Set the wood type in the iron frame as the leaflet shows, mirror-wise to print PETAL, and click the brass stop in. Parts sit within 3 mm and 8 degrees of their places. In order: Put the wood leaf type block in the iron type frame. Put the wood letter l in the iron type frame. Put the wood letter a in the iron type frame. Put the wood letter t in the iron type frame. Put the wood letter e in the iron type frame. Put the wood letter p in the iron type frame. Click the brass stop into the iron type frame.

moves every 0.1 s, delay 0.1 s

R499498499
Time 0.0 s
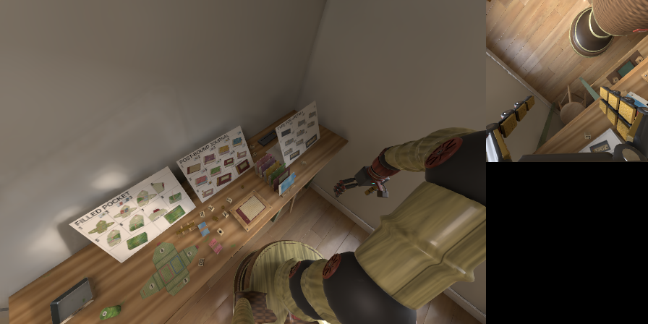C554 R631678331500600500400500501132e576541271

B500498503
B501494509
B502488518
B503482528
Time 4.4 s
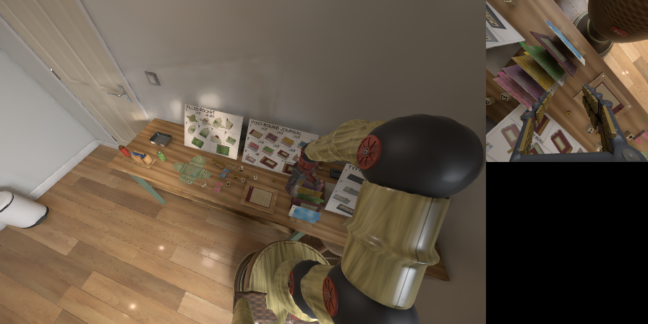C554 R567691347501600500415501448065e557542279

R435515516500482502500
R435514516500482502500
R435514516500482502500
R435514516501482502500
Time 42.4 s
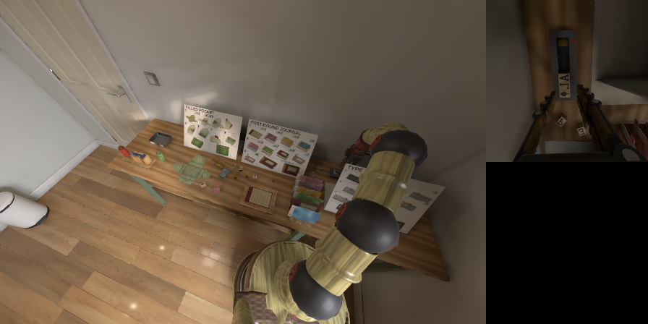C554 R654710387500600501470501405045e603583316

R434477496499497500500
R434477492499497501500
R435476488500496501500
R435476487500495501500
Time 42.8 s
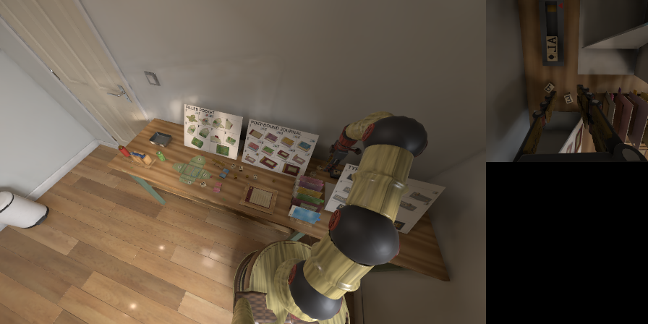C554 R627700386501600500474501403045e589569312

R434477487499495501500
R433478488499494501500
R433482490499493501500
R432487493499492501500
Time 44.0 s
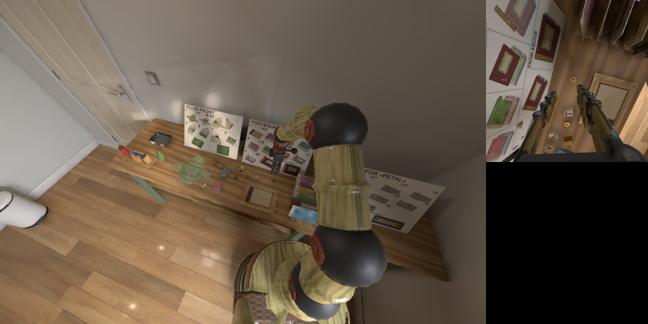C554 R547703382501600500497500400045e550558308

R456520500
R463519500
R471517500
R477515500
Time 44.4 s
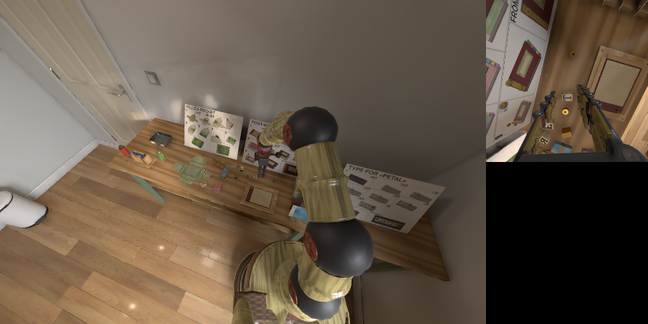C554 R531711383501600500498500400045e540563313

R486512499
R492509499
R497504500
hold
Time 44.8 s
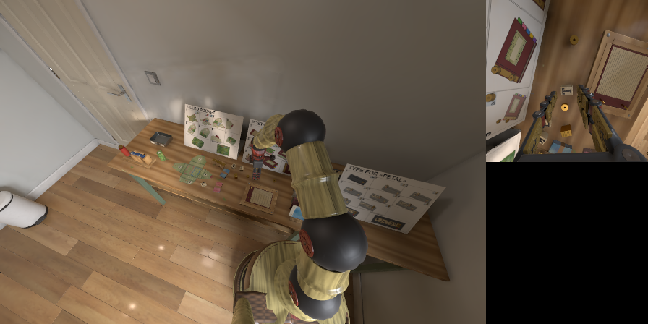C554 R523717383500600500498500400045e537567315

hold
hold
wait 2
R503499499
hold
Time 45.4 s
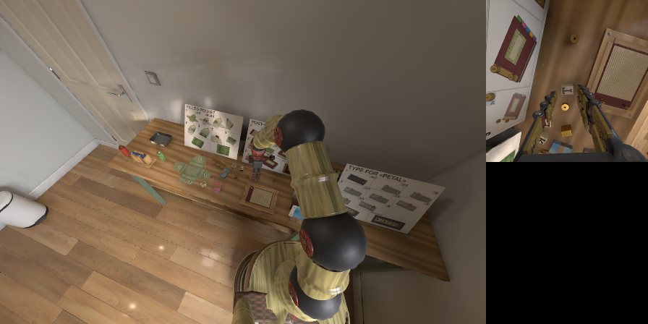C554 R523717383500600500498500400045e536567316

hold
hold
R501504499500499500500
R501510499
R501513498
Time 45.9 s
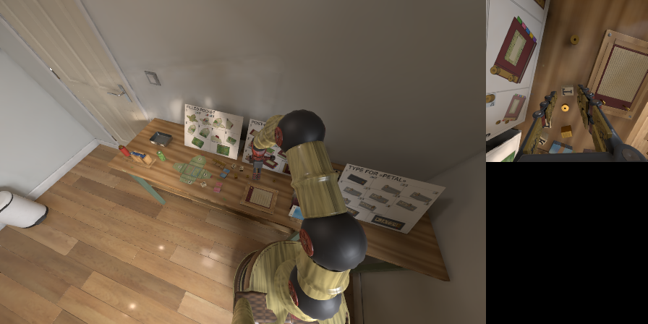C554 R524718383500600500498500400045e536568316

R501510499
R501506498
hold
hold
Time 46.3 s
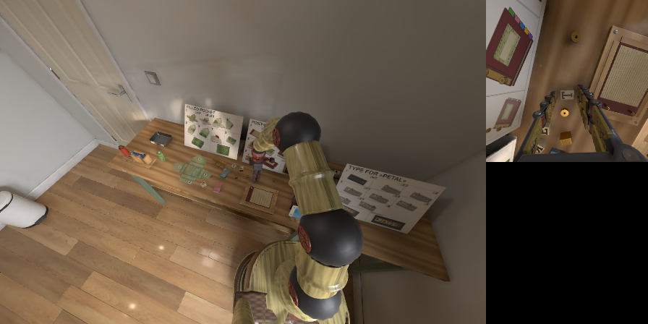C554 R524723383500600500499500400045e536571318

hold
R501498499500500500482
hold
hold
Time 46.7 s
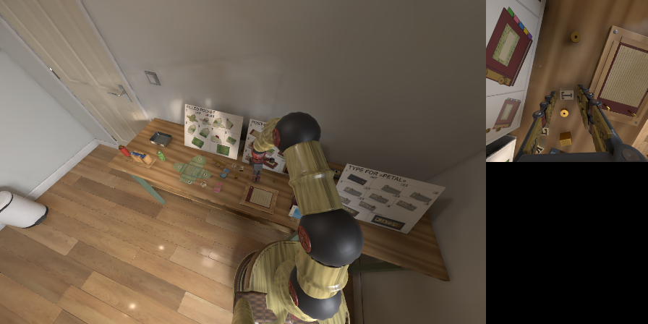C554 R524723383500600500499500400045e536571318

hold
hold
hold
hold
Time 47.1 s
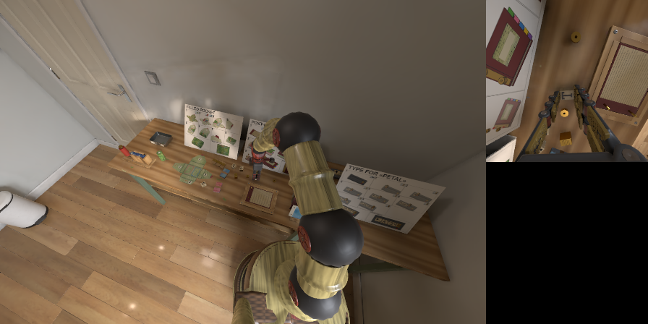C554 R524723383500600500499500400030e536571318

hold
R502493499501500500496
R504482499
R512470499
R525461498500501500500
R540458498500502500500
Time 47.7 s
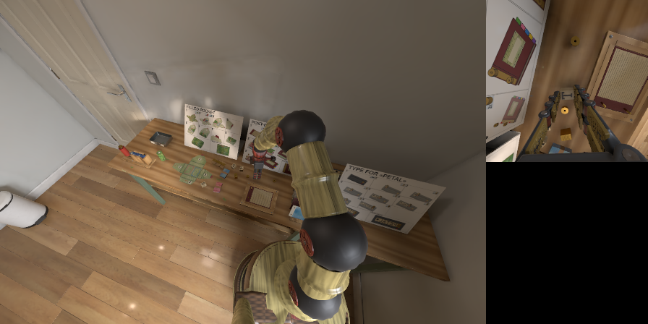C554 R526717382500600501499501400030e538567315

R553460498500502500500
R563465498500502500500
R568471498500503500500
R570476497500503499500
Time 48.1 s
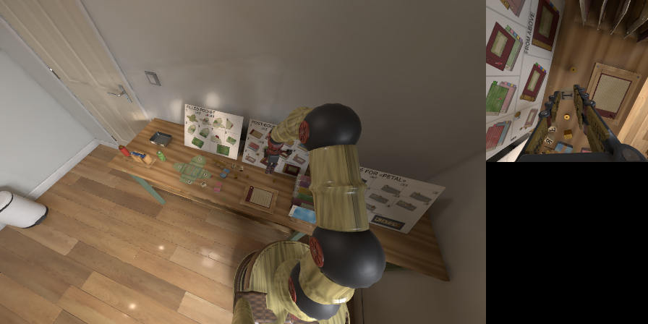C554 R546701382499600502496502400030e549557307

R570480497500503499500
R571483497501503499500
R572486497501503499500
R573490498501503499500
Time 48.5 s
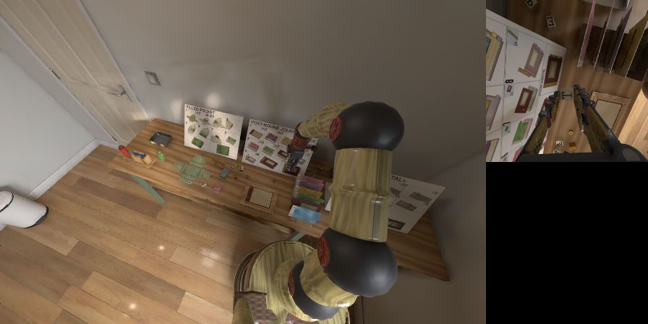C554 R574692382499600503492503400030e561553302

R573496500501503499500
R572504504501504498500
R571513509501504498500
R569518513501503498500
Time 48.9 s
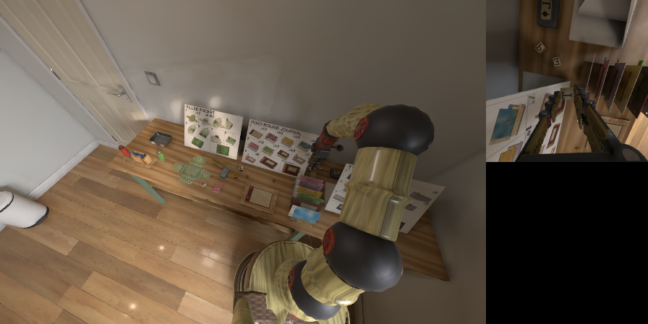C554 R604691382499600504487504401030e574556303

R568521515501503499500
R568520513502504499500
R568519508503505498500
R566516501503506498500
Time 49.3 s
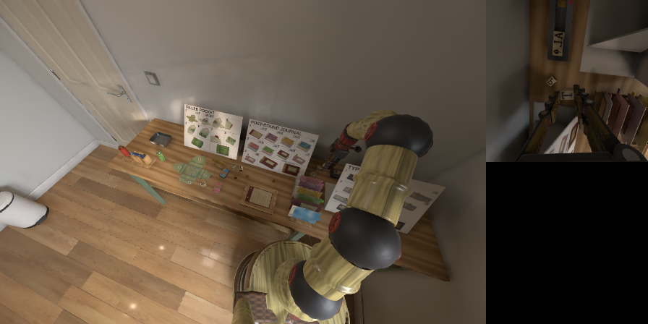C554 R629698387499600504483504402030e590568310

R561515495502506498500
R554514492502505498500
R546516490502505498500
R536517491502504498500
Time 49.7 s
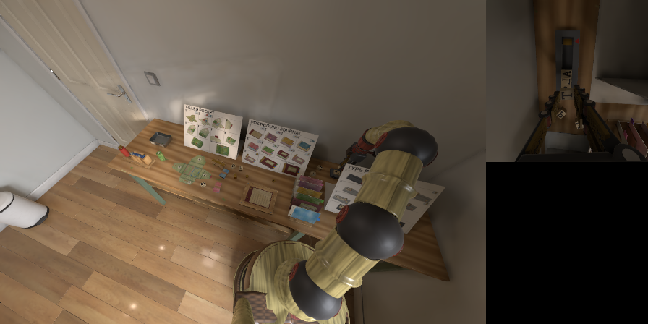C554 R658706387501600507475507404030e603578312

R526518492502503499500
R517517495501502499500
R508514497
R503508498500501499500
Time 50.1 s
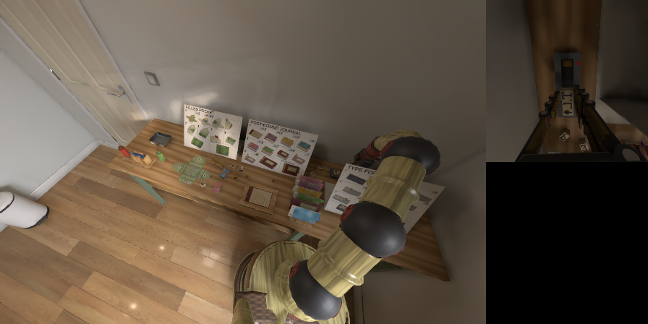C554 R670714384502600509470510405030e610585312

R499503498
R499499499
hold
hold
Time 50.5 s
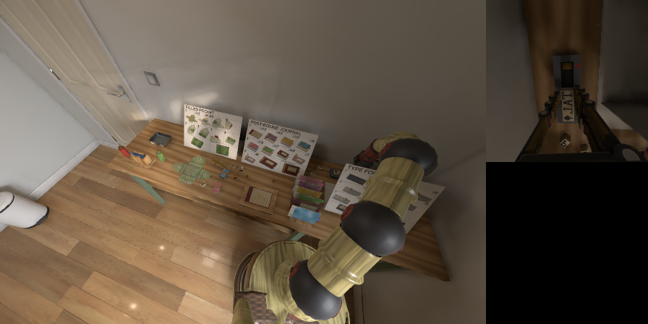C554 R671717384503600509469510405030e611587312

hold
hold
R498497499
R497497499
hold
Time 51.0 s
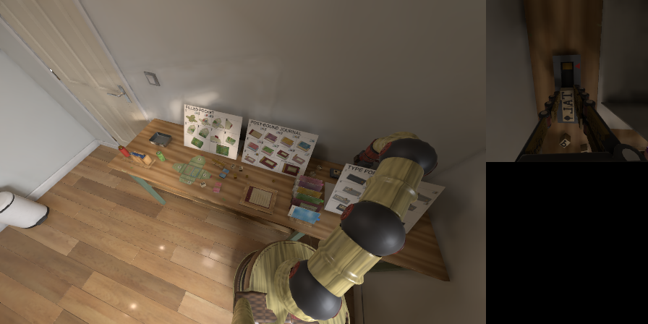C554 R671717384503600509469510405030e611587312

hold
hold
R499500499
R499502499
R498503499
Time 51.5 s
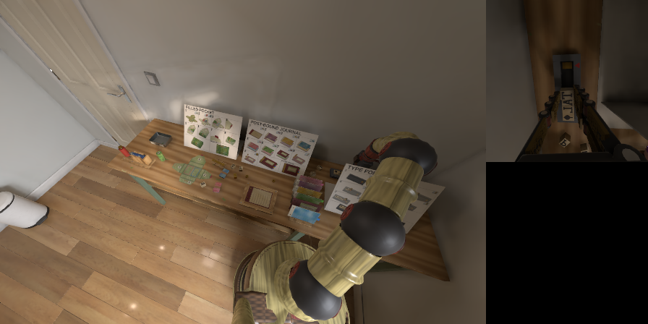C554 R670717384503600509469510405030e611587312

R498502499
R498500498
R498500497
R499501498
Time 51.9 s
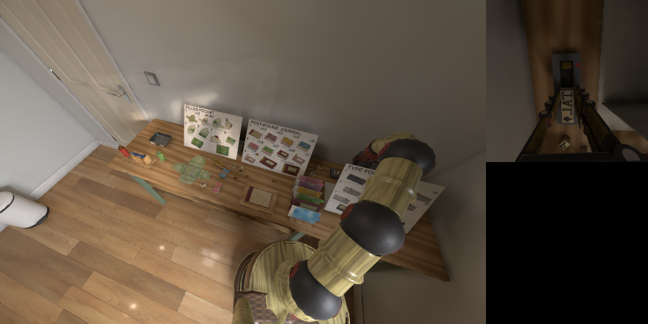C554 R670719384503600509469510405030e611588313

R499502500498500501500
R498502501496500502500
R498502501494500502500
R498501501494500501500
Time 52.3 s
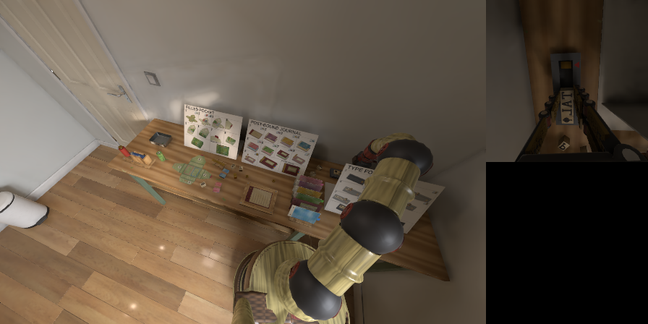C554 R670720384501600507469507405030e612590314

R498501501496500501500
R499501500498500500500
hold
hold
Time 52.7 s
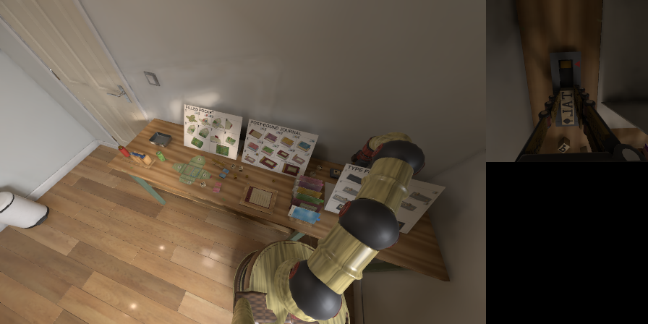C554 R670721384500600500469500405030e612594317

R499498499
hold
hold
hold
R499498499500500500515
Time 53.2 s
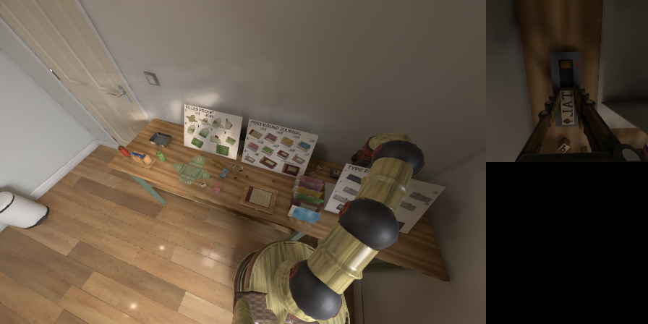C554 R670721385500600500469500405030e612594317

hold
hold
hold
hold
hold
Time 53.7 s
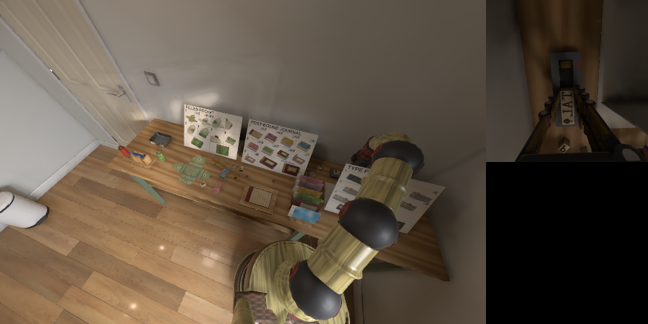C554 R670721385500600500469500405032e612594317

hold
hold
hold
hold
R497489499501503500500
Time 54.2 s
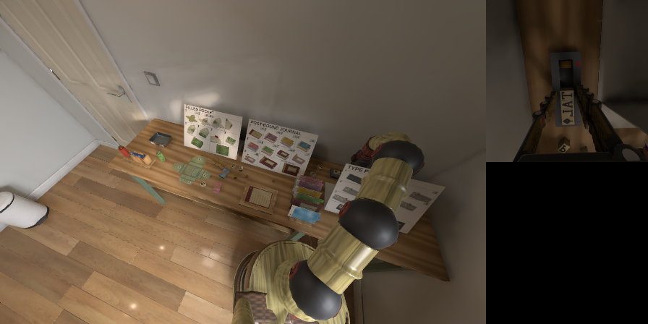C554 R670721385500600500469500405045e612594317

R494480500501507500500
R487475502500517500500
R476479504499527500500
R460485511499533500500
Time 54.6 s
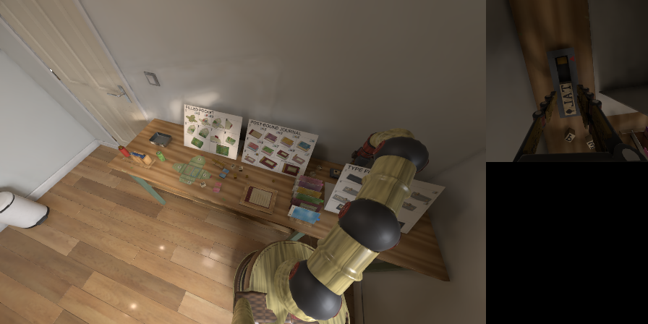C554 R666714386500600500453500412045e610589316

R447491518500534500500
R439496522500532500500
R439498522500530500500
R443499516500530500500
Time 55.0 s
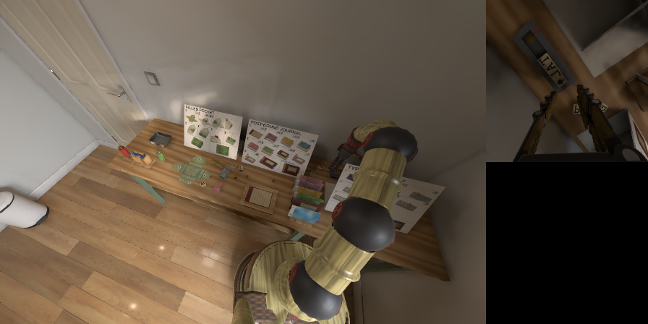C554 R645711393500600500418501443045e599583318

R450499508500530500500
R459499494500528501500
R467500482500523501500
R476504478500517501500
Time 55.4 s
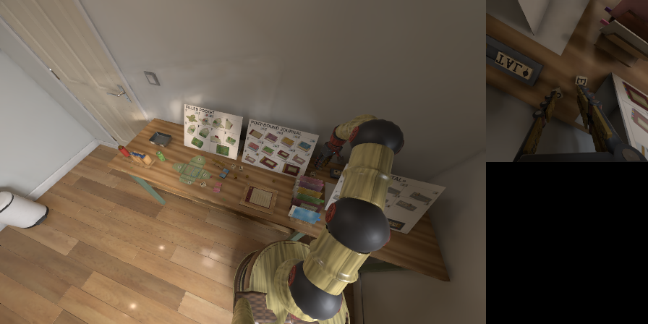C554 R626712394501600500402501481045e589578320

R482508481500512501500
R489511488500507501500
R494510495
R498506498
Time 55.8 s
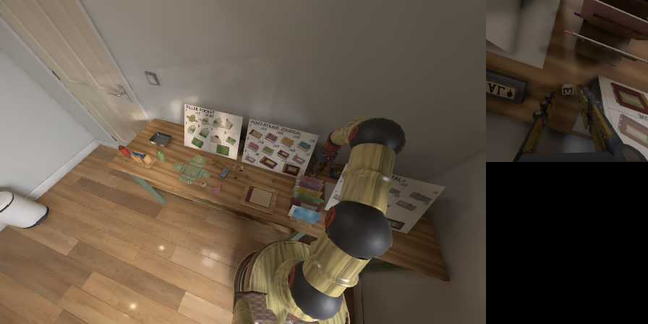C554 R619716389500600500400500496045e586575318

R499501499500500500500
hold
hold
R499504499
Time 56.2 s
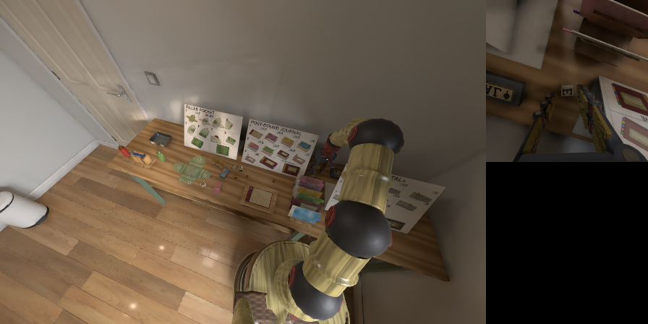C554 R619717388500600500400500496045e586576318

R499510500
R498513499
R499510500
R499505499
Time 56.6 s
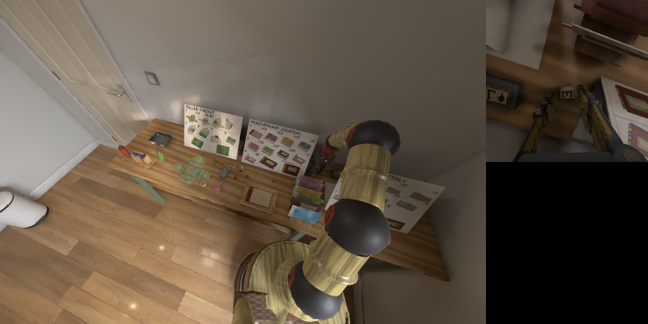C554 R619722389500600500400500496045e586578320

hold
hold
R499498499500500500482
hold
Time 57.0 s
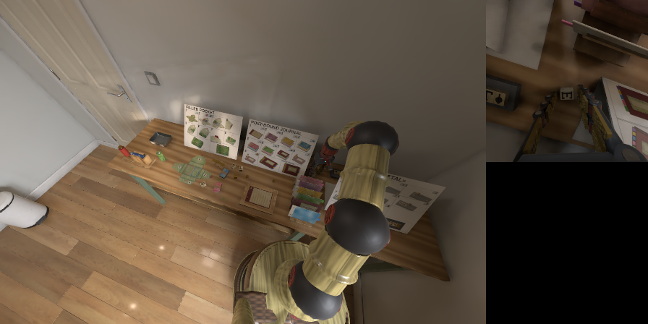C554 R619723389500600500400500496045e587579320

hold
hold
hold
hold
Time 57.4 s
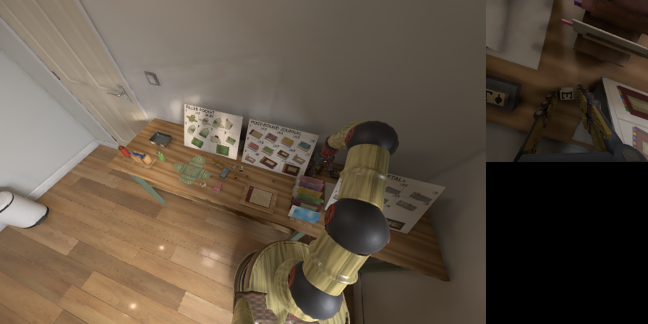C554 R619723389500600500400500496040e587579320

hold
hold
R499496499
R499488499500500500496
R500476500
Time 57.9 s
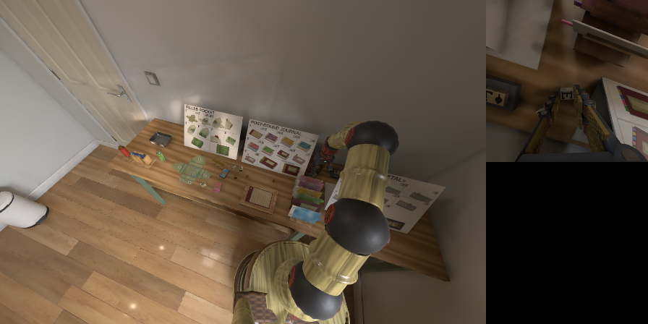C554 R619723389500600500400500496030e587579320

R501461502
R502452504500499500500
R508451509500496499500
R515457513500491499500
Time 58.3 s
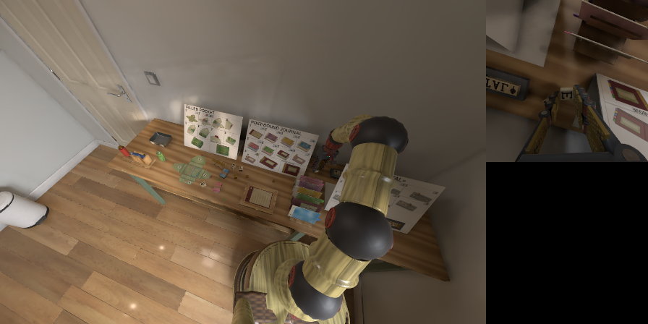C554 R619709390500600501400500496030e585572316

R529467512500483499500
R542478508500474498500
R553492499501468498500
R559504491502466497500
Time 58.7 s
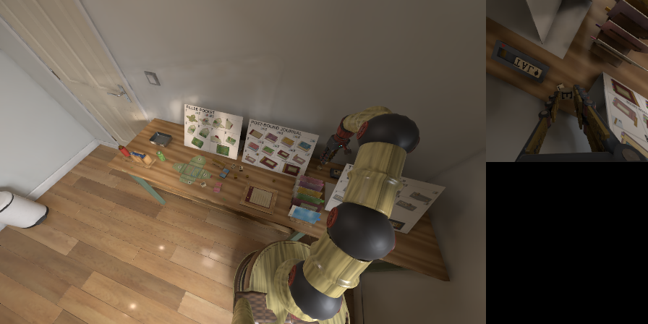C554 R631695395501600501404502472030e588570315

R559517485502468497500
R555524482502471497500
R550525482502472497500
R544521482503473497500
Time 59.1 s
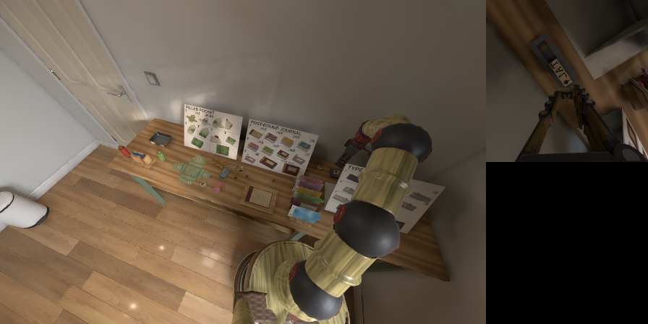C554 R655701390503600504426505432030e600577314

R537516484503474497500
R530514486502476498500
R522514490502481498500
R514516493501487499500
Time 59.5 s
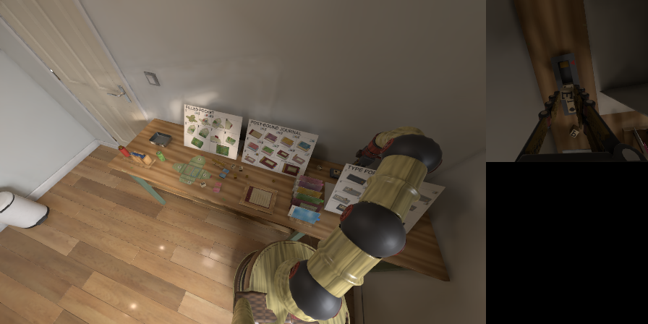C554 R671709384503600508457509410030e610583311

R507515495501492499500
R502511498
R500505498
hold
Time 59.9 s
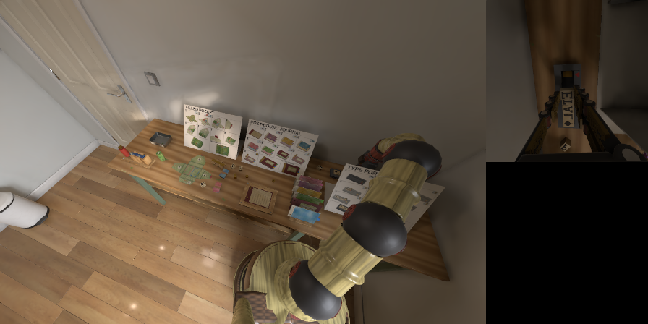C554 R676716382503599510469510405030e613588311

hold
hold
hold
R498500500
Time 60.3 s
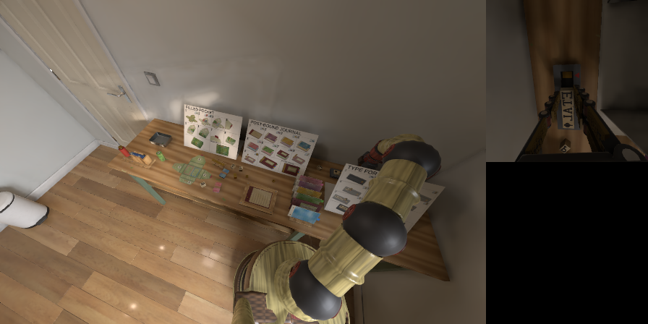C554 R676717382503599510469510405030e614588311

R497502500
R496503499
R497501498
R498500498
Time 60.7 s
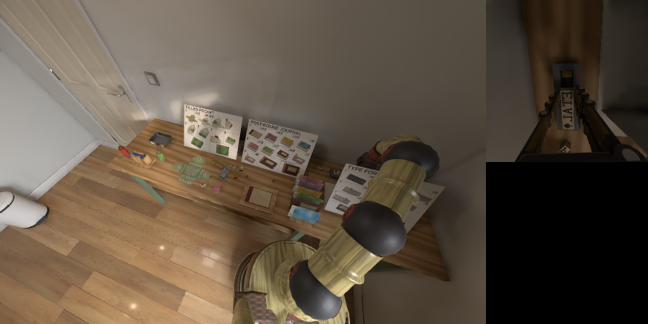C554 R675718382503599510469510405030e614589312

R499500499
R499502500498500501500
R499502501495500502500
R498502501494500502500
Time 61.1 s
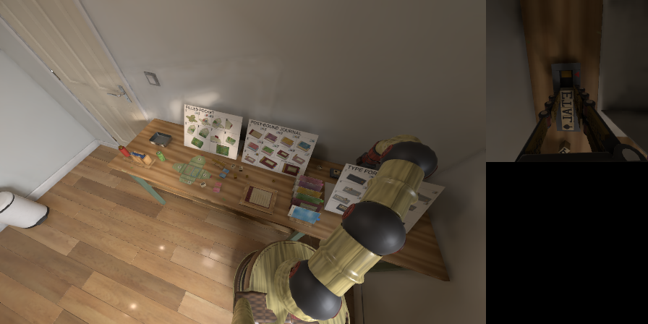C554 R675719382502600508469508405030e614590312

R498501501494500501500
R498500501496500501500
R498500500
R499500499
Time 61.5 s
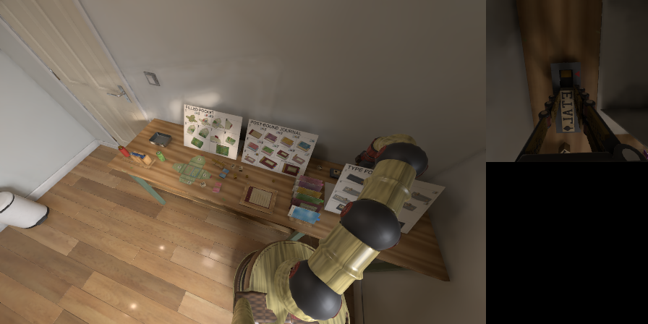C554 R675721383500600500469500405030e615595316

hold
R499500499500500500500
hold
R499498499
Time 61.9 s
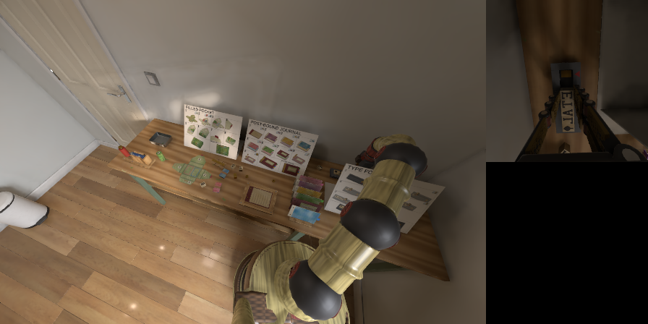C554 R675721383500600500469500405030e615595316

hold
hold
hold
hold
R499498499500500500515
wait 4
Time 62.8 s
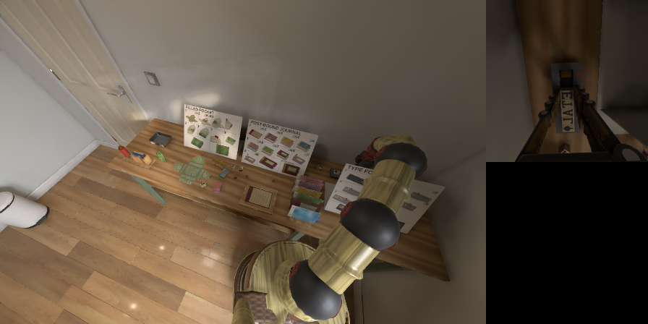C554 R675721383500600500469500405031e615595316

hold
hold
hold
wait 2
R498490500500496500500
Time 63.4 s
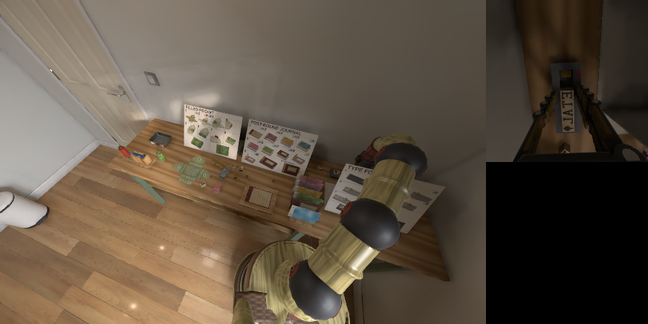C554 R675721383500600500469500405045e615595316

R494481501500492500500
R483476506501484500500
R470479511500476500500
R455483518500473500500
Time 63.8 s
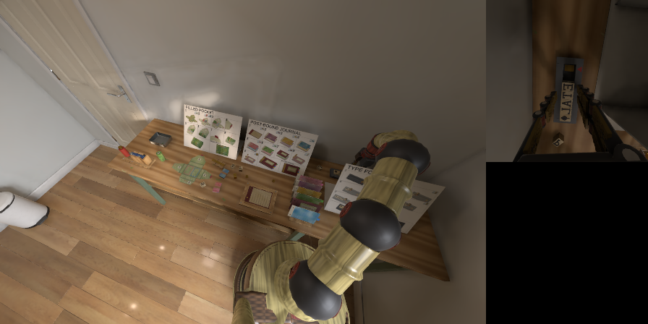C554 R670714385500600501485501401045e612591315

R446487523500473500500
R444492522500475500500
R449497520500477500500
R457502516500480501500
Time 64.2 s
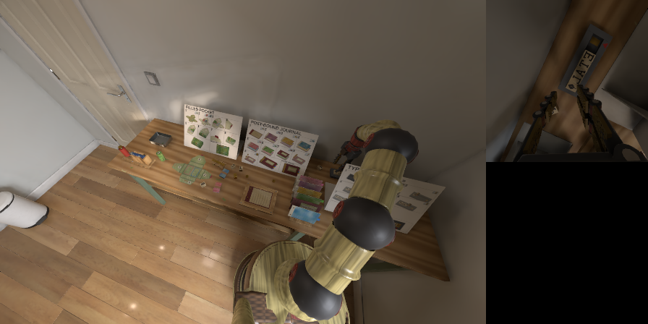C554 R650710394501600500523500403045e602584319

R464506513500482501500
R472509510500485501500
R478511508500488500500
R485511504501492500500
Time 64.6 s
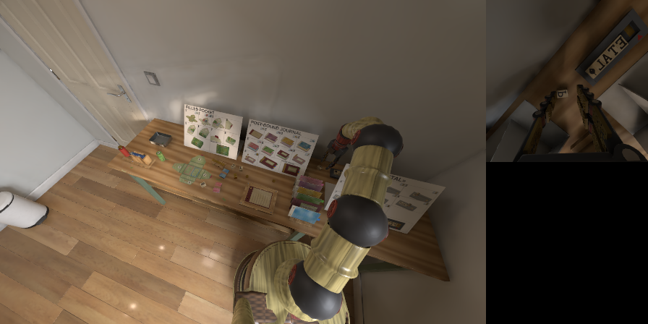C554 R636714400500600500547500411045e594584323

R491508502501496501500
R496504500500498501500
R498500499500499500500
R499498499
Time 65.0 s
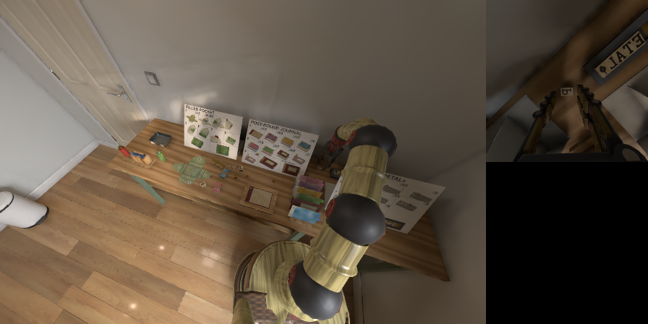C554 R633718401500600500552500415045e593586325

hold
R499499499
R499505499
R499510499500501500500
